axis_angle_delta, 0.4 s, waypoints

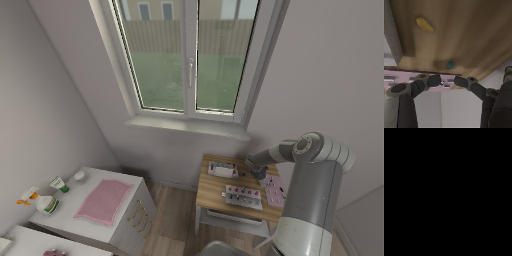R 668 -92 40, 31 -37 -88, 91 39 15, 26, tips 0 -26 158, 30 125 157, 0 23 160, -30 123 159. Base. Camera 21 187 891, 74 28 -62, 35 -94 0

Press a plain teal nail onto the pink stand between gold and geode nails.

position: -0.1 0.3 0.0; rotation: 0.77 0.62 0.16 20.4; gripper: 2.5; thumb: 0.0 0.1 -0.1; index: 0.0 0.0 0.0; middle: 0.0 0.0 0.0; ring: 0.0 0.3 -0.2
base: 0.0 0.0 0.0
